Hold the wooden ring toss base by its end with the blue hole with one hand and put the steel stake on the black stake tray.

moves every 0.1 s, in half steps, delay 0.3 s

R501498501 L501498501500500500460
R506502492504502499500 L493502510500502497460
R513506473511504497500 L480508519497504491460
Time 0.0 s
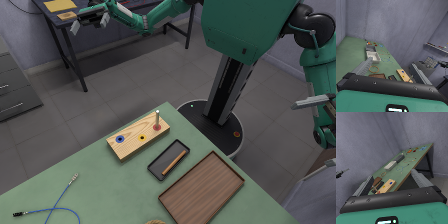C549 R430580415501507400405531501110e470629534 L570567303403507479478481596110e666636353

R524512450520506495500 L464514532495508486464
R535520426529508492500e437444480 L449522543495510483500
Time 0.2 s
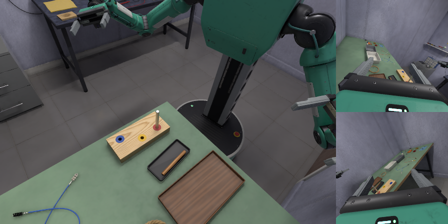C549 R430581414501509400405531502110e470629534 L570567304403508479478481596084e666636352

R539526413531510492500e432452451 L442532552495512480500
R541528412531512492500e438470421 L441536554493514479500
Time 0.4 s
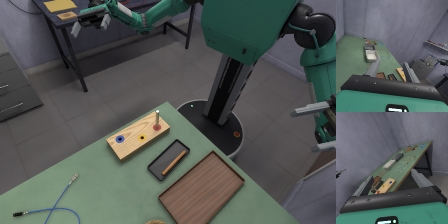C549 R432582409499515401406532506110e465624534 L566568307403512481479484597048e666634351

R542530411531512492500e449490394 L440540556493514479500
R542530411531512492500 L440542556493514479500
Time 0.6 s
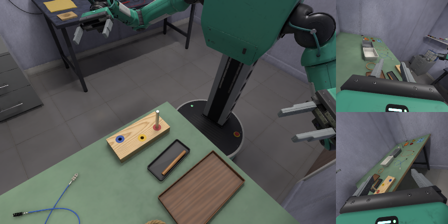C549 R436585400496527404407534513110e458619530 L559572312403519485482487598048e665632348

R542534411531512492500 L442546555495514480500
R542536413531512492500 L443548554495516480500e461498479
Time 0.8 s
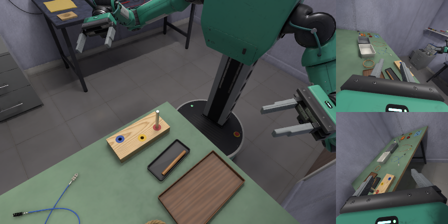C549 R439587393494535406408534519110e455618525 L555575316404524488486490598048e665631346

R542538413531512492500 L445550555493516481500e454502483
R540540415530514494500 L446550554493514481500e452502485
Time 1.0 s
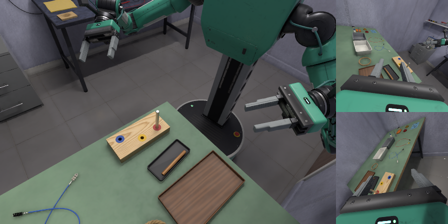C549 R444592382490548413410534529110e450618506 L546581323406533493491493599048e661629342

R540544418530514494500 L446552551495514480500e452506485
R540546420530514494500 L448554550496516482500
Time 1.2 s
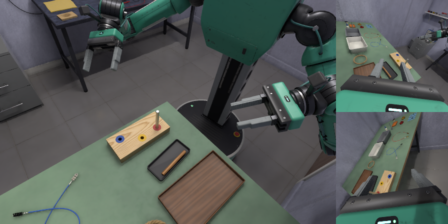C549 R448596372488558419413532537110e449618492 L540586328408539498496496600048e656629340

R537550423533516494500 L448556547496518482500
R537554426533516494500 L448558547495518483500
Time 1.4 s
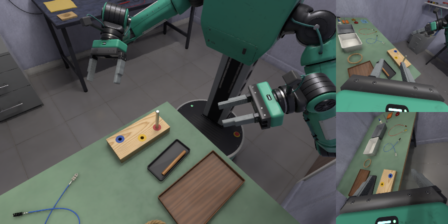C549 R452601363485567427416530544110e449618479 L534592334411546502501498600048e651629339

R533556433531516495500 L449560545495518483500
R531560443531516495500 L448560544496516482500
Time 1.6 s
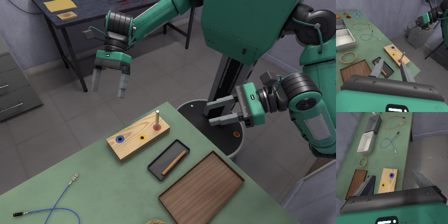C549 R456607355483575436419526552110e451617466 L529598339415551507507499600048e646630338

R528562451533518497500e521466420 L449558540496516482500
R524566458533518497500e509450431 L451556535496518482500
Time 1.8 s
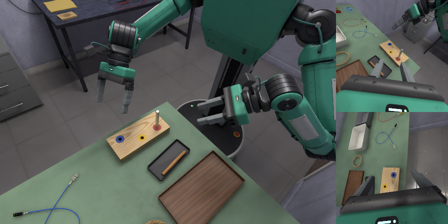C549 R460613347481582447422521560110e454615455 L523604343418557511513500599048e641631337

R515562472528516498500e509456445 L457550530496516484500
R512556486526514498500e514472457 L461544526496514487500
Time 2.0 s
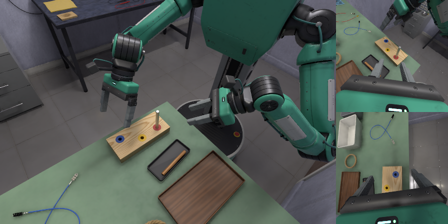C549 R463620342479588458427514567110e457612447 L517611347423562515519500598048e634631337

R507546496518510499500e508478471 L470536520497510491500
R504536499510506499500e503486483 L477528514500506494500
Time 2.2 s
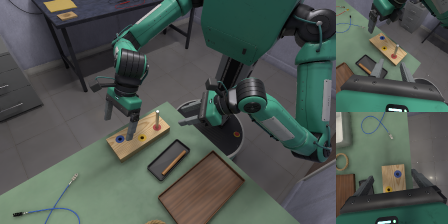C549 R465627338477593470431507572110e458607441 L513616350428567519525500597048e629631337

R501524501504504499500 L486516508500502497500
R501510501
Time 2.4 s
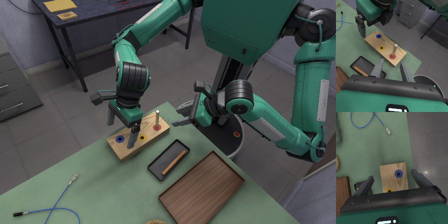C549 R465632338476595478434501575110e459605437 L509621352432570521529500596048e625632337

L500498503
hold
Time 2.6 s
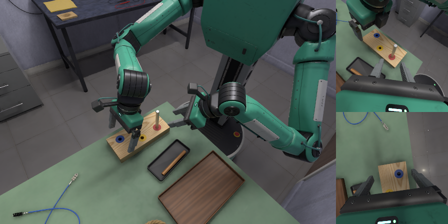C549 R465635337476595480435500576110e459604437 L507623353433571522530500595048e624632338

hold
hold
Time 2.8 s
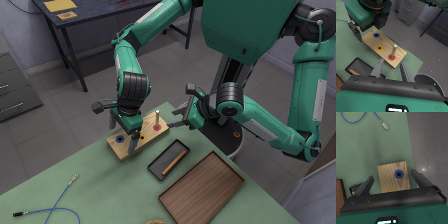C549 R466635337476595480436500576110e459605437 L507623353433571521530500595048e624632338

hold
R500496503 L501496504
R501496504
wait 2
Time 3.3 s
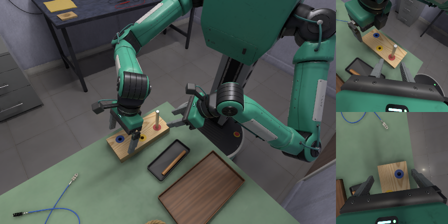C549 R465635337477595480436500576110e459605437 L507623353433571521530500595048e624632338

R500500500
R497510500
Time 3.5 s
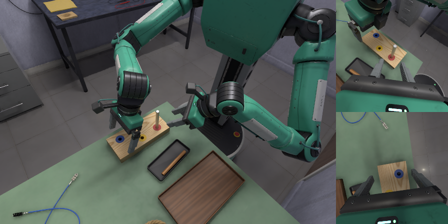C549 R466635338477595480436500576110e459605437 L507623353433571521530500595048e624632338

R496522501
R494534500
R494540497
